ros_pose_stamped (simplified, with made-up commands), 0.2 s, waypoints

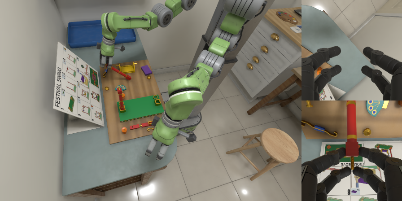R 614 -12 171, 29 1 -96, -1 100 1, 16, tips 18 -15 146, 18 17 146, -18 9 144, -18 -9 144. L 479 543 269, 26 22 -94, 61 72 34, 36, tips 18 26 147, 18 -26 146, -18 -26 146, -18 26 146. Base. Camera 579 673 813, -21 -51 -84, -96 27 8
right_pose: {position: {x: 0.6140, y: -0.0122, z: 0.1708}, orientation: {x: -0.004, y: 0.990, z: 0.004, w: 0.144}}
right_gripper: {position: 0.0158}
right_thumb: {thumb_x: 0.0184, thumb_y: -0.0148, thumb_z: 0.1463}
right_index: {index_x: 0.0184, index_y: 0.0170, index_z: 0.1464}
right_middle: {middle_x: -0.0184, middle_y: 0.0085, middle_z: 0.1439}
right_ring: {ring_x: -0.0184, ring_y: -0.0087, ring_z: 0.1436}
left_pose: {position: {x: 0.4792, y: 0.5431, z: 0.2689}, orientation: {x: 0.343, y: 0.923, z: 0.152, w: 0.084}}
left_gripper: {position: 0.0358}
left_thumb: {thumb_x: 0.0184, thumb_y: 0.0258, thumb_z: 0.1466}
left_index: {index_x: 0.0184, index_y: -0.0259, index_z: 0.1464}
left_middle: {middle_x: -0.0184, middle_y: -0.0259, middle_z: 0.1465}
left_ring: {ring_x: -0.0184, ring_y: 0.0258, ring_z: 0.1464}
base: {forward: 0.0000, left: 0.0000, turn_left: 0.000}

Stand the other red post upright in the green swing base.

right_pose: {position: {x: 0.5894, y: -0.0120, z: 0.2077}, orientation: {x: -0.004, y: 0.996, z: 0.003, w: 0.093}}
right_gripper: {position: 0.0006}
right_thumb: {thumb_x: 0.0184, thumb_y: -0.0088, thumb_z: 0.1442}
right_index: {index_x: 0.0184, index_y: 0.0082, index_z: 0.1435}
right_middle: {middle_x: -0.0184, middle_y: 0.0091, middle_z: 0.1441}
right_ring: {ring_x: -0.0184, ring_y: -0.0082, ring_z: 0.1433}
left_pose: {position: {x: 0.4791, y: 0.5431, z: 0.2691}, orientation: {x: 0.343, y: 0.923, z: 0.152, w: 0.084}}
left_gripper: {position: 0.0364}
left_thumb: {thumb_x: 0.0184, thumb_y: 0.0257, thumb_z: 0.1466}
left_index: {index_x: 0.0184, index_y: -0.0269, index_z: 0.1463}
left_middle: {middle_x: -0.0184, middle_y: -0.0255, middle_z: 0.1465}
left_ring: {ring_x: -0.0184, ring_y: 0.0255, ring_z: 0.1465}
base: {forward: 0.0000, left: -0.0001, turn_left: 0.000}
